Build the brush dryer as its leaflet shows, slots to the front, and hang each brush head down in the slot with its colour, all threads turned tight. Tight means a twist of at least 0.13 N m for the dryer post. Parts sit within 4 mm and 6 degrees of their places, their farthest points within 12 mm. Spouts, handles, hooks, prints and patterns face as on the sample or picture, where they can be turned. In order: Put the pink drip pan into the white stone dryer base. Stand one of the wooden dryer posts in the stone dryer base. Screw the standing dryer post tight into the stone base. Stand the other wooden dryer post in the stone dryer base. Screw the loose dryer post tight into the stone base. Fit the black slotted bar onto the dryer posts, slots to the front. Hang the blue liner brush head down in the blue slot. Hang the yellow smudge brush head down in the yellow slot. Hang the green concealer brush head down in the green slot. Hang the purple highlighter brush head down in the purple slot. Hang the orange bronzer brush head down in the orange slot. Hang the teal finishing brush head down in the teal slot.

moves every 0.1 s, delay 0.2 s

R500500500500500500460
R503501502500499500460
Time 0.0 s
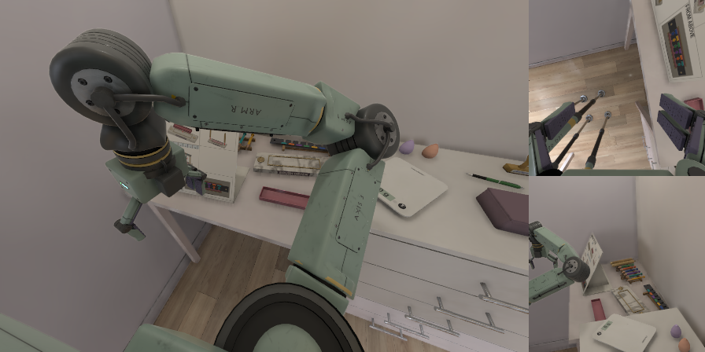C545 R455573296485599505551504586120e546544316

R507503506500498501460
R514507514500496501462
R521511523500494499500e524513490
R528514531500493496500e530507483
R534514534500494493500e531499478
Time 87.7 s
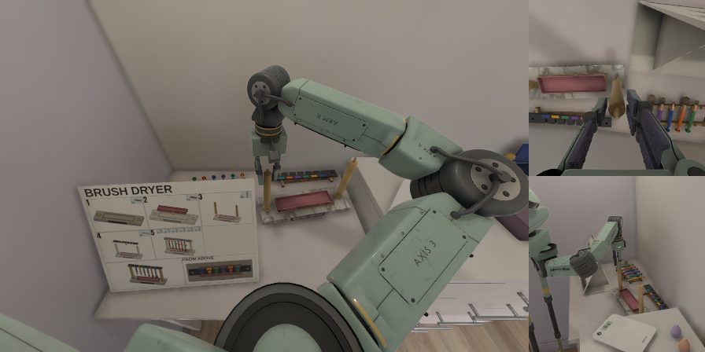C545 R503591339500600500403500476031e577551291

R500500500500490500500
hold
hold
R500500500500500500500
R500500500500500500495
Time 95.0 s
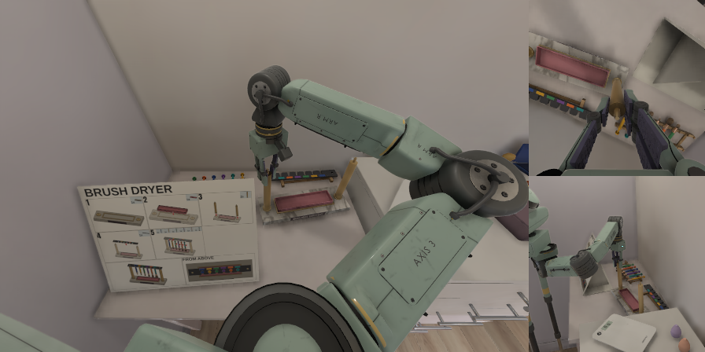C545 R503592339500600500411500453022e577551291

R500501501500561500500e497486494
R500501500500562500500e499494497
R500501501500560500500e499498500
R500501501500561500500e500503502
R500501501500562500500e500500500
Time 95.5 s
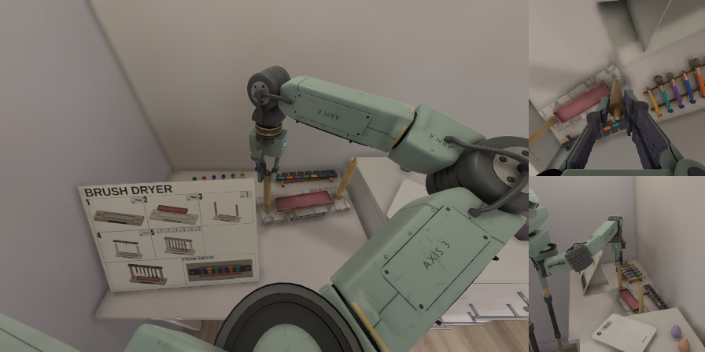C545 R503592339500600500411500546022e576542287

R500501501500561500500e500500500
R500501500500561500500e500500500
R500501500500562500500e499499500
R500501500500561500500e500502501
R500501500500561500500e500500500
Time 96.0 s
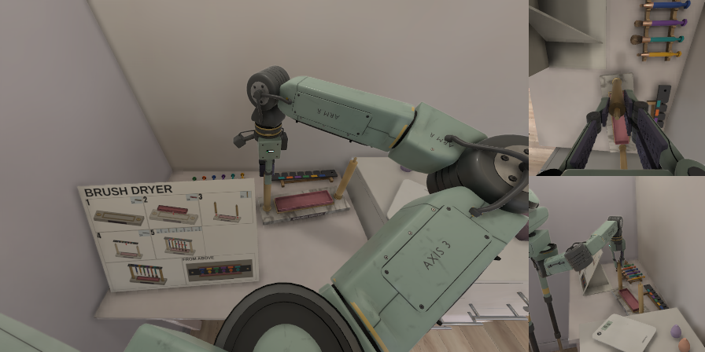C545 R503592340500600500501500600022e576542287

R501501500500562500500e500499500
R501501500500561500500e501503501
R500501500500560500500e500500500
R500501500500560500500e500500500
R500501500500562500500e501503501
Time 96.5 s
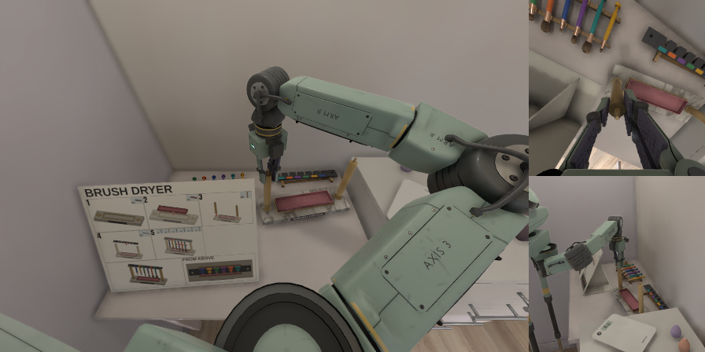C545 R503592340500600500591500542022e576542287

R500501500500561500500e500499499
R500501500500562500500e501500499
R500501500500560500500e502504501
R500501500500562500500e501500499
R500501500500559500500e501502500
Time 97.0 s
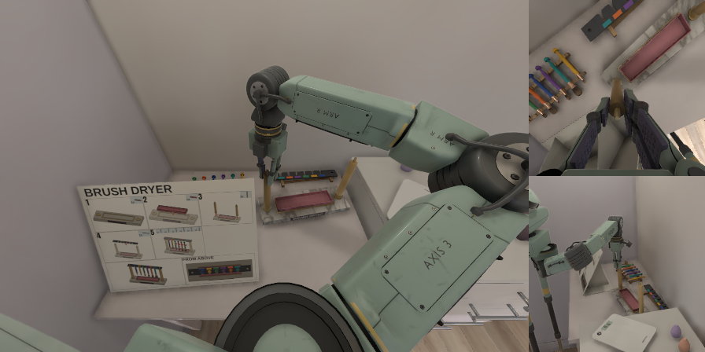C545 R503592340500600500579500439022e576542287

R500501500500550500500e501500499
R500501500500538500490
R500501500500524500500
R500501500500512500500
R500501500500508500500
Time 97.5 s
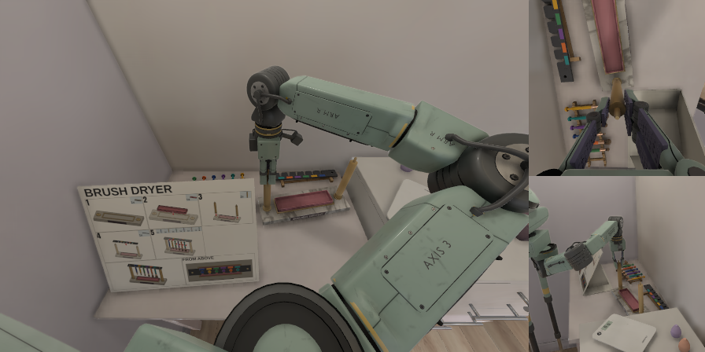C545 R503592340500600500497500400023e576541286

R500501500500507500500
R500501500500507500500
R500501500500507500500
hold
hold
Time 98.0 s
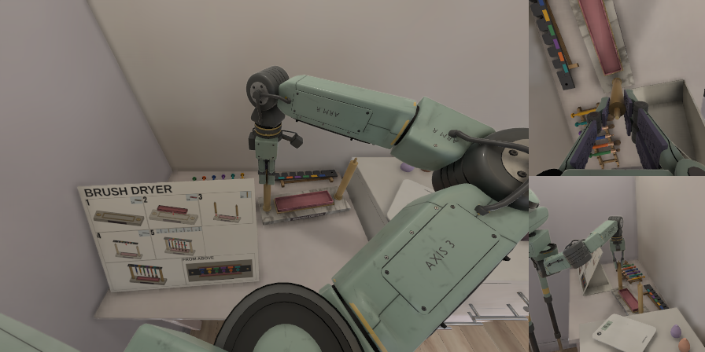C545 R503592340500600500487500401022e575539286

R500501500500504501510
R500501500500503501509
R500500500500502500500
hold
R500499500
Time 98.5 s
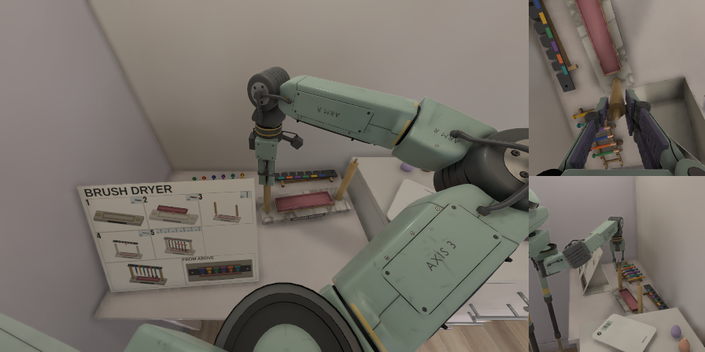C545 R503592340500600500483500401030e575539285

hold
hold
R500494500
R500487500
R500479500
R500475500e497493499
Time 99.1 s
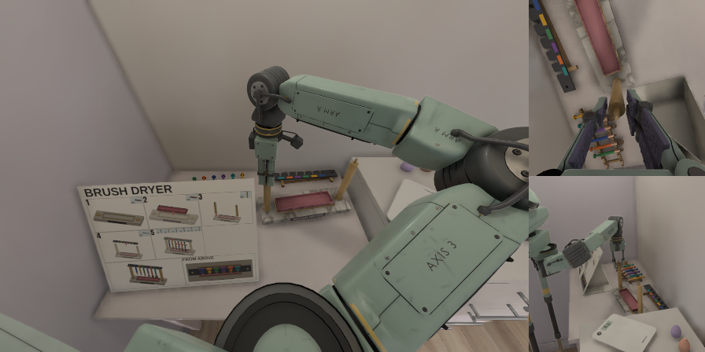C545 R503591340500600500482500402031e575538285

R501473501e497493499
R503474503501500500522e497493497
R510474511504500500500
R517477520507500500500
R523489528508500497500
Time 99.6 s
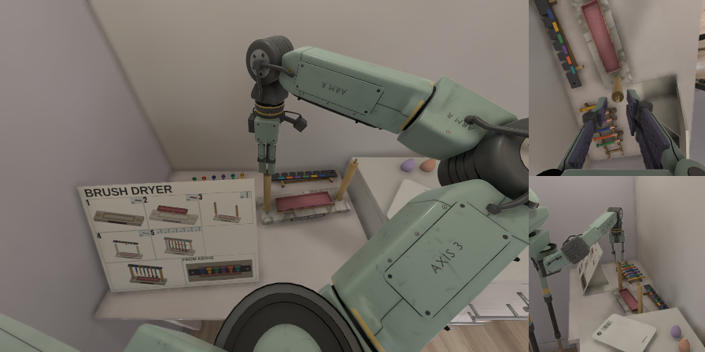C545 R504578340500600500482500402032e573534284

R525505532506499494500
R525519534505499492500
R524529535504499491500
R522536533502498491500e500522521
R519540531501496491500e502532525
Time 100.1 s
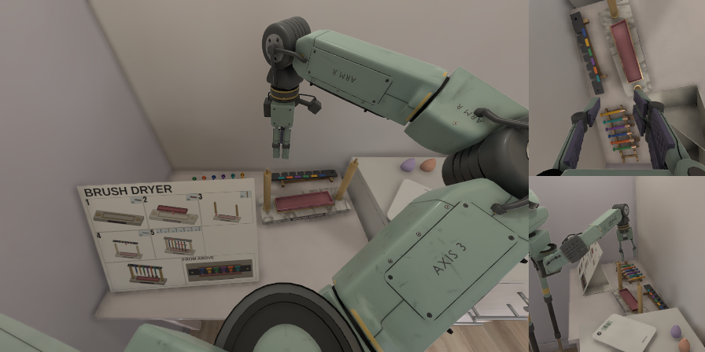C545 R515576354506599511483512402053e573534284

R516544530500495492500e499528523
R514544528500494492500e496520519
R512545527499493492500
R511546525498492493500
R510546524498491494500
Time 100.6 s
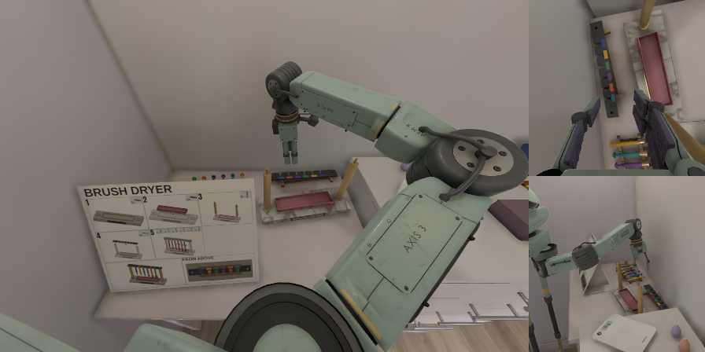C545 R525596370520597513492515401053e572545295

R509544521497491495500
R505537514498494497500
R503531506500497498500
R502523502
R501517500
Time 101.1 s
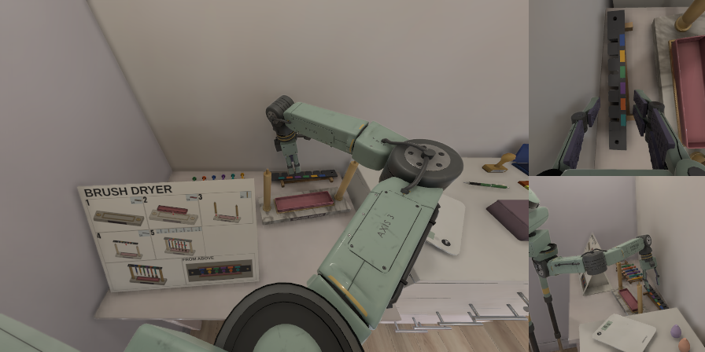C545 R530618382528595511507510401053e569555303

R500509500
hold
hold
hold
R500503501
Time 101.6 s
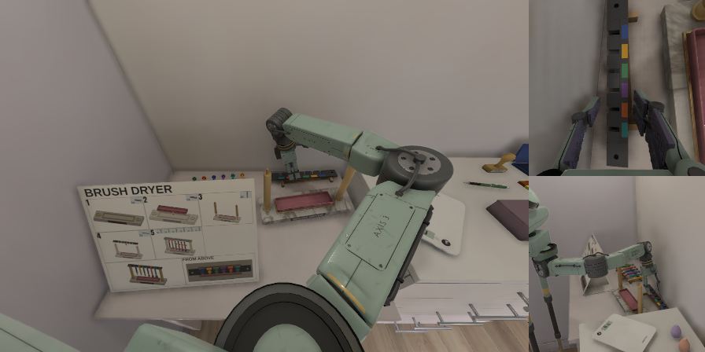C545 R531626382529595512508511401053e569559304

R501507501
R501511500
R501513500
R501512501
R501509501
R501505500
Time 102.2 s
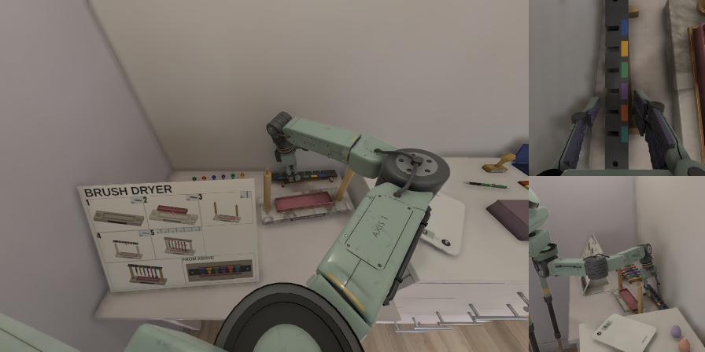C545 R531630382528595512508511401053e569561304

hold
R500501500
R500502500500500500473
hold
hold
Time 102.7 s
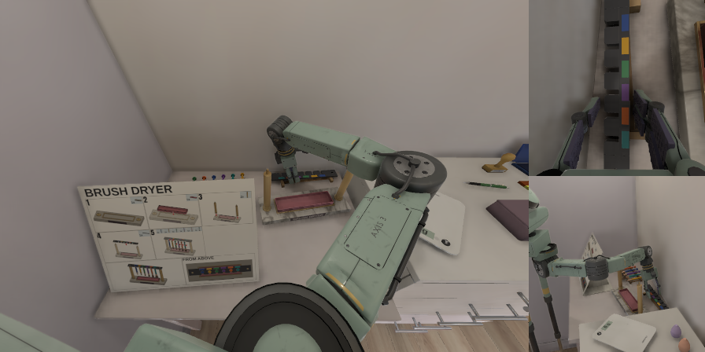C545 R532632383528595512508511401053e569562305

hold
hold
hold
hold
hold
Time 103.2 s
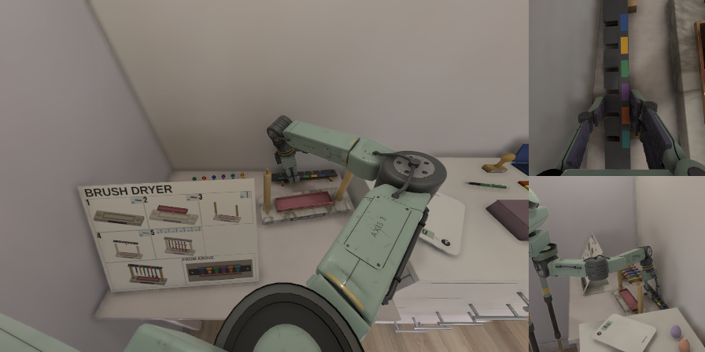C545 R532632383528595512508511401040e570562305

hold
hold
R500496499
R500488498
R501478496499500500500
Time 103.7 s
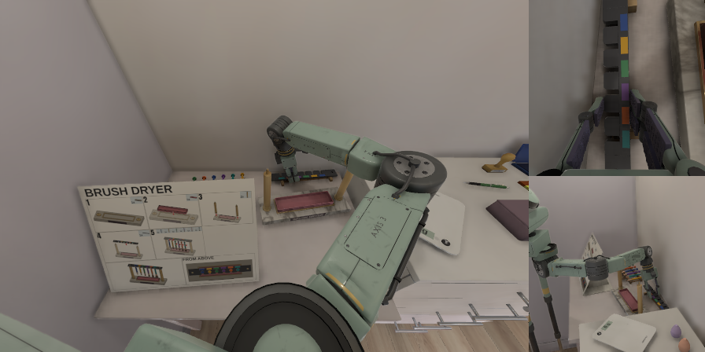C545 R532632383528595512508511401039e570562305

R502472492498498501500
R505471482495493504500
R510472472491487508500
R514470464488482511500
R514468460487477512500e523499467
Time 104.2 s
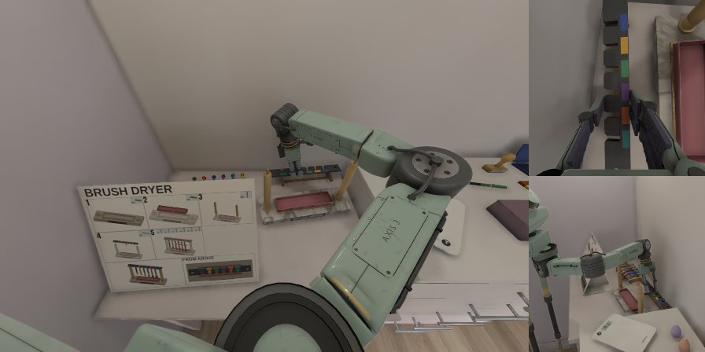C545 R533620377524597510514506401039e572557300

R513466459488474512500e521502468
R512464460490471513500
R512462462492467514500e515491466
R511461464495463514500e512489468
R511459468498457515500e509487469
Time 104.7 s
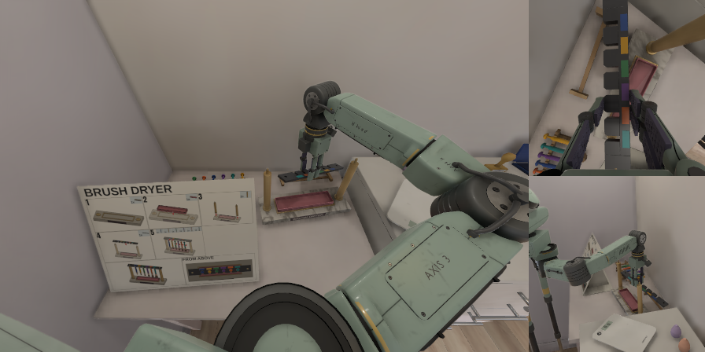C545 R540602356501600496557496418039e583555283

R511460472501452515500e505486473
R510463479504449514500e504493481
R509469486507449513500e502495488
R509476494509449512500e500493493
R508480499511447511500e499495497
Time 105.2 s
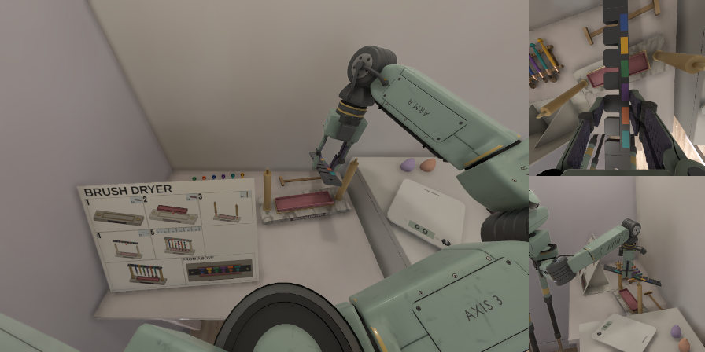C545 R545582342482598490598517487039e588550268

R506486504513447510500e498497503
R504492507513447509500e497497506
R503498509513448508500e496496508
R500501511513447508500e496500511
R497505511512451507500e496501512
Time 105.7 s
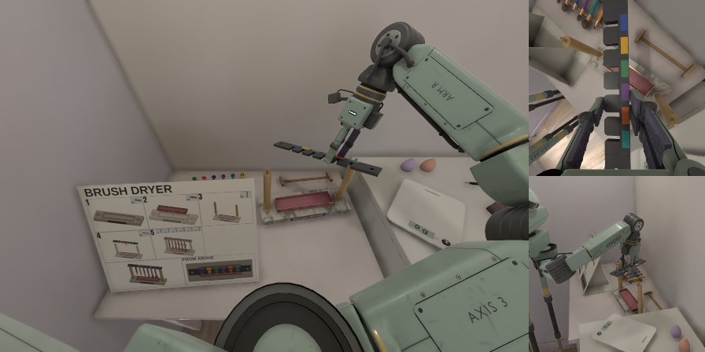C545 R549574343473596488561526575039e587547268

R496508511511456506500e497502510
R497507508508468505500e497498506
R498505505506479503500e498499505
R499502502503490502500e500502502
hold
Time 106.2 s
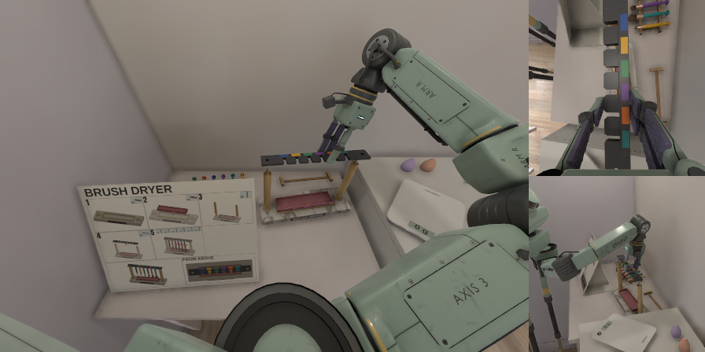C545 R548577348473595485490513599039e585547273

hold
hold
R500503500
R500507499
R500510499
R500512499
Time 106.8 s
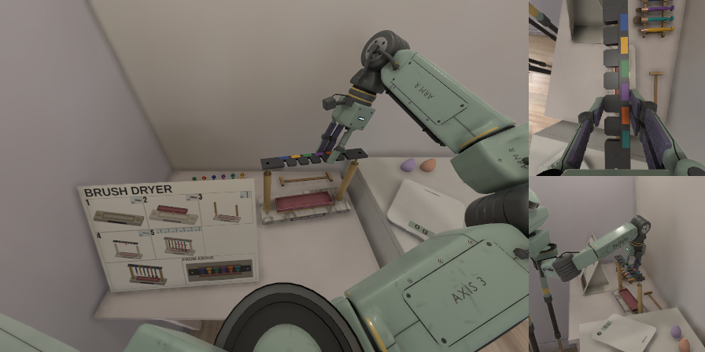C545 R548578348472595485485511598039e585548274

R500512500
R500511500
R500512500
R500513500
R500511500
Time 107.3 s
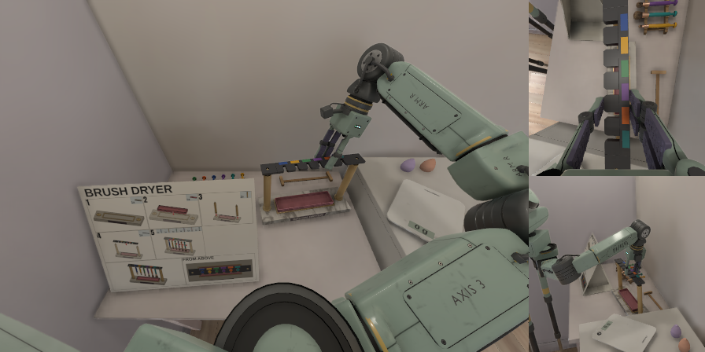C545 R547583348473595486485511598039e586551273

R500509500
R500509500
hold
hold
hold
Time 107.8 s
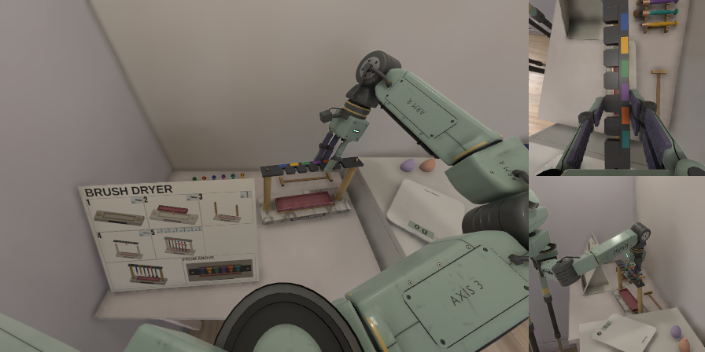C545 R548586348472595485485511598039e587552273

R500506500
R500505500
R500503500
R500502499
hold
R500502500500500500515
hold
R500501500
hold
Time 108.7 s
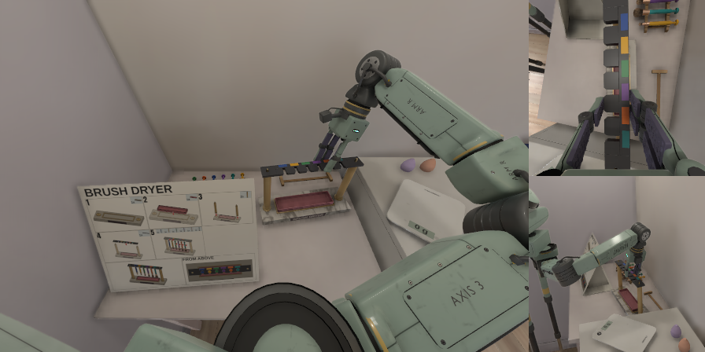C545 R547586348473595485485511598041e587552273

hold
hold
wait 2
R501493500
R501486500
R502478501
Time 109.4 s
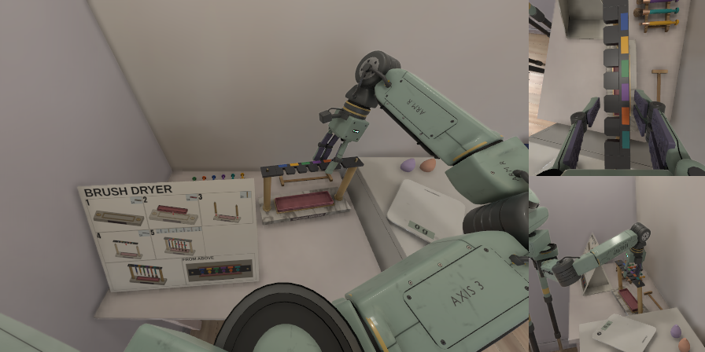C545 R547586348473595485485511598054e587552273

R501474502500499500468
R495475505504494501500
R486480508510487502500
R472490513514478502500e496501510
R458498517515471501500e493504518
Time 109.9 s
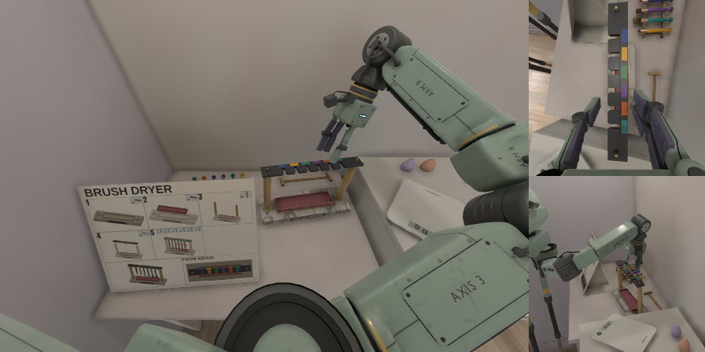C545 R547575349473595487482508598049e585547275

R450506518514469499500
R448511517513469498500
R449514514512471497500
R447517513511472496500
R447519511510474496500
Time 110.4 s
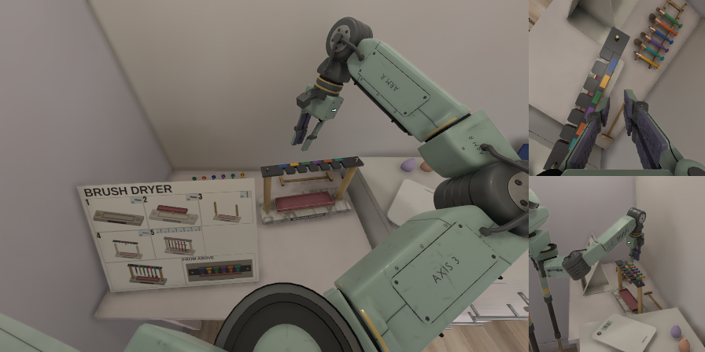C545 R526574357476597498438486577022e581549285

R447521509509475496500
R449522506509477496500
R449523505509478496500
R449524504508480496500
R450525503507481495500
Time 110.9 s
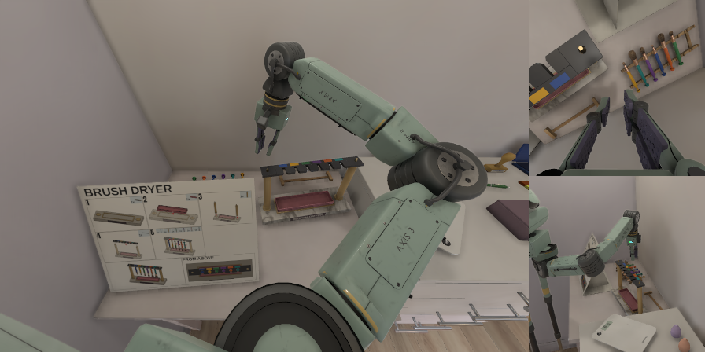C545 R499584362483598505409482537022e571553300

R451527501506483495500
R452529500506485496500
R455531499506487496500
R456533498506489496500
R458536499506492495500
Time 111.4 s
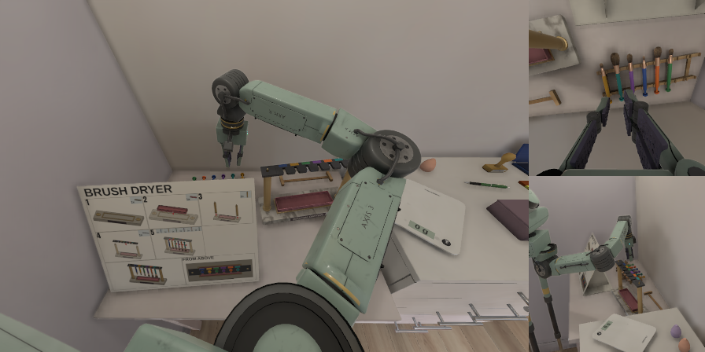C545 R472598364489599513401489502022e557556314

R460538500506495495500
R469537501505498496500
R479534501504500497500
R490526501
R497519501
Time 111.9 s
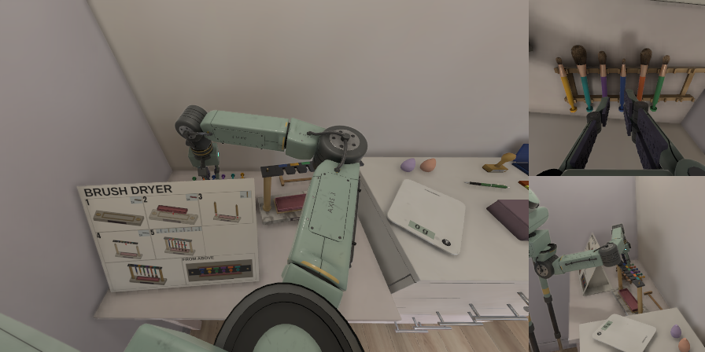C545 R451618363496598521401499488022e540560324

R501509501
hold
R500500500
hold
R500501500
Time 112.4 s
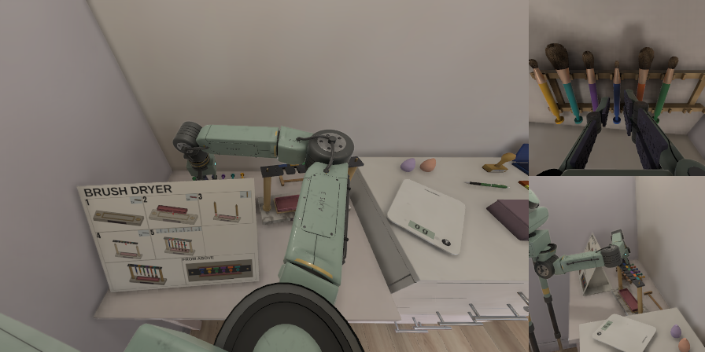C545 R448626364497597523401500488022e537563326

R500503500
R500506500
R500511501
R500514501
R500512501
R500508500
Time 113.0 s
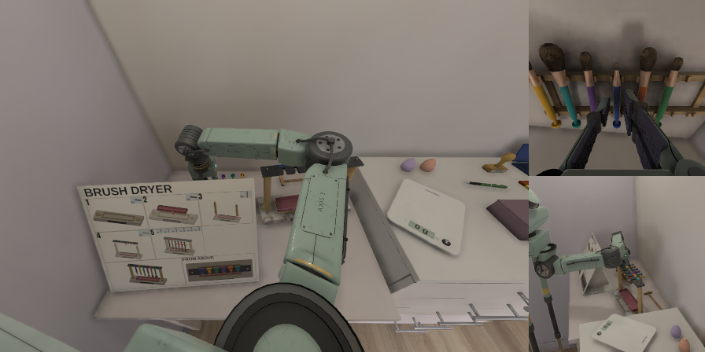C545 R448629364497597523401500488022e537564326

R500504500
R500502500
hold
R500501500500500500484
hold
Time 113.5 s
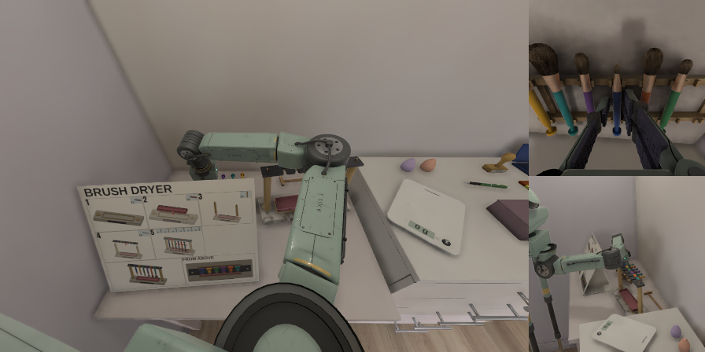C545 R448633364497597523401500488022e537566326

hold
hold
hold
hold
hold
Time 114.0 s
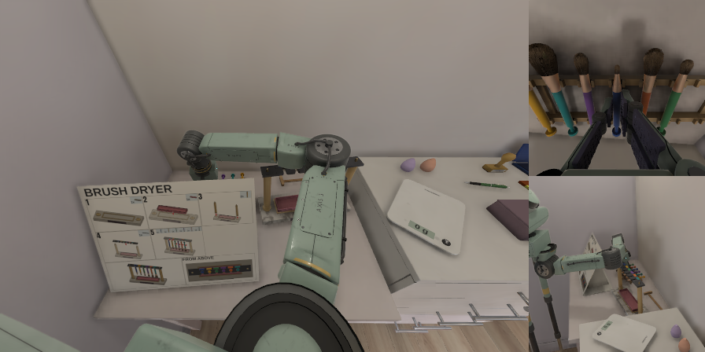C545 R448633364497597523401500488011e537566326

hold
hold
hold
R500494500
R500486500
R501477500500501501500
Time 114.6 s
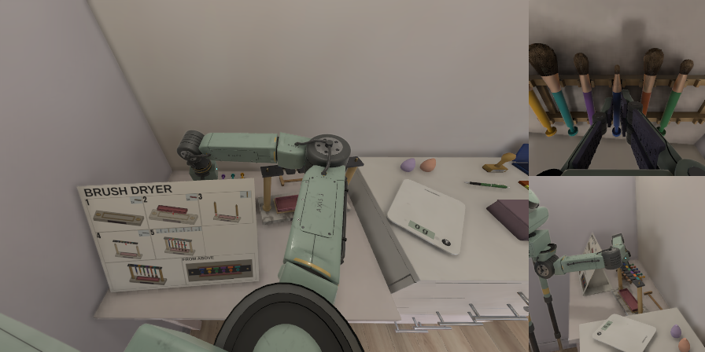C545 R448633364497597523401500488010e537566326

R503470500498504502500
R509462501493513507500
R517457500487523513500
R523454499483530517500
R527452497481534518500
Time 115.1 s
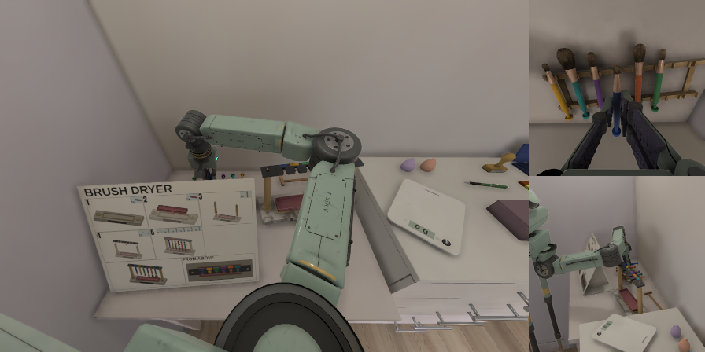C545 R451617364493598517400492501010e540561325

R528453496481534518500
R529454494481532517500
R531456492481531516500
R534458490480531515500
R535461487479530514500
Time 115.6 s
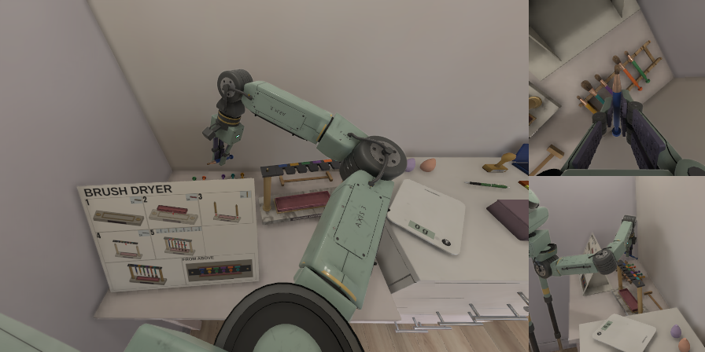C545 R465592362465594497426474562010e556561315

R537462485478531514500
R539464483477531514500
R540468480476530514500
R542473477473531513500
R543478474471532513500
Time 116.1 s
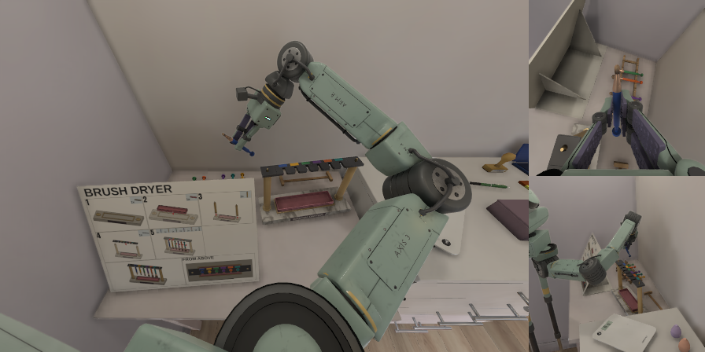C545 R485572354438578492477493597010e574562299

R543484472469533513500
R542491469466533514500e528508435
R539498469465531515500
R537504468464531516500
R531509469464528517500
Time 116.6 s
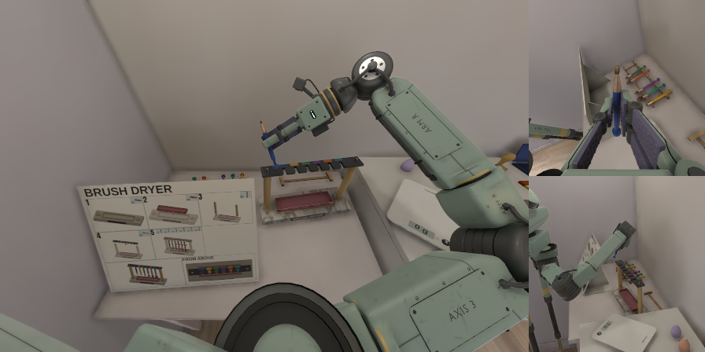C545 R507563339418556498530547583010e591566271

R527513469464527519500e504517428
R522515470464525521500
R518517472465524522500
R512516476468521523500
R509516479469519525500
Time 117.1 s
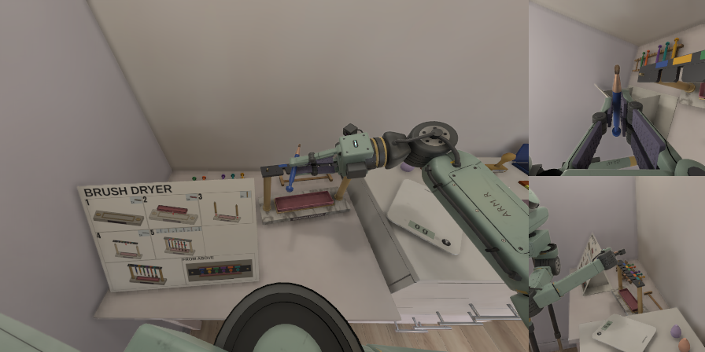C545 R522569323405528515530594516010e596575232

R506515483471517527500e479518445
R504515487471517529500e476516449
R502515492473515531500e476516456
R500515497475514531500
R499516504475513532500
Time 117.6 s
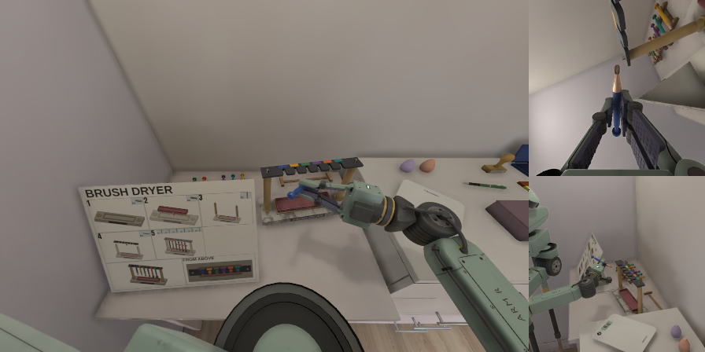C545 R525577314409496541478589460010e586586201

R497520511475511533500
R494528521474510533500
R491535528474508530500
R488537528477505523500
R487536526480503516500
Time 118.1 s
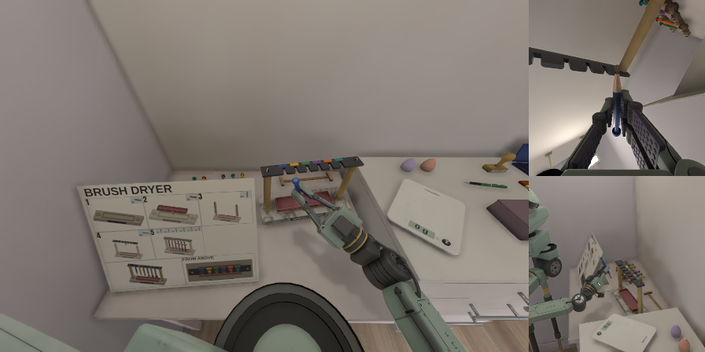C545 R523588320432471567427534440010e576597189

R489527519486501509500
R493518512492501504500
R497508505496500501500
hold
R500500500
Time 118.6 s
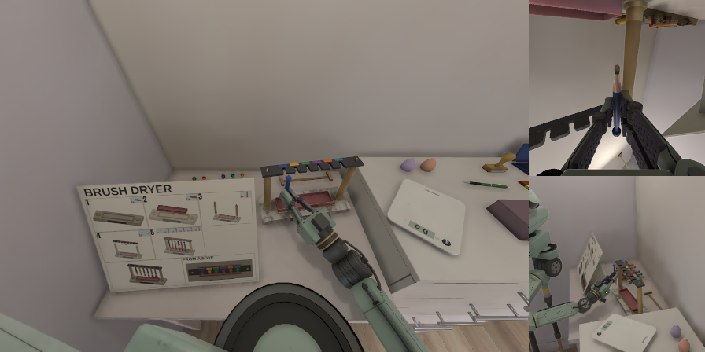C545 R518603330441476577421500439010e578607196

hold
R500500501
R499500504
R499499507
R498499512
R498500515
